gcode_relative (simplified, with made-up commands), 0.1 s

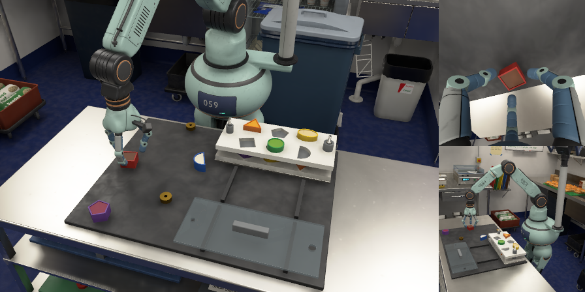R 532 -115 52, -1 0 -100, 67 -74 -1, 61, tips 0 -38 146, 33 19 146, -33 19 147. Base. Camera 1255 361 711, -76 -23 -61, -29 96 0

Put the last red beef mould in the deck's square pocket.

G91 G1 X0.0 Y0.0 Z-3.2 A0.0 B0.0 C0.0 S61.3
